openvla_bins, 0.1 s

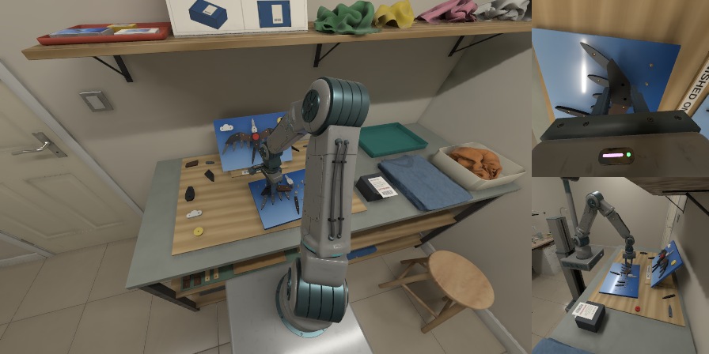R 23 49 832, 0 69 73, -49 -63 60, 35. Base. Head -14 47. Camera 1543, 0 -68 -73

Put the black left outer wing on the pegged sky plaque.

129 129 130 128 127 127 52 128 128 128 128 128
